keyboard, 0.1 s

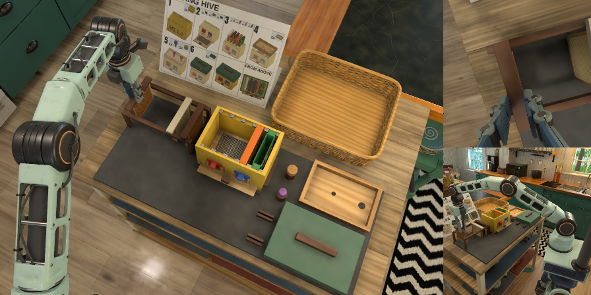R -275 974 635, 0 100 0, 90 0 -44, 21. Base. Camera 1131, 0 91 42, 100 0 0

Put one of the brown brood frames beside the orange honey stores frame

> d2 r23 s2 x21
